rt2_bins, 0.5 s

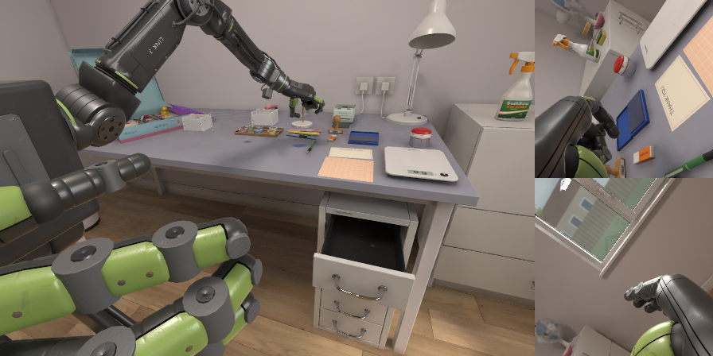R 459 -36 1009, 49 87 6, 87 -49 2, 96, tips 15 -12 123, 21 106 124, 4 106 125, -13 107 122, -28 104 102. L 354 758 859, 12 43 -90, -97 -14 -20, 32, tips 16 -15 108, 16 -79 109, 6 -43 74, -10 -40 66, -22 -39 59. Camera 553 -120 1075, -34 82 -45, 93 36 -5

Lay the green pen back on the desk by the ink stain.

1 128 128 128 128 128 128 0 128 128 128 128 128 128 128 128 128 128 128 128 128 128 128 128 128 128 128 128 128 171 128 128 128 128 128 128 128 128 128 128 128 128 128 128 128
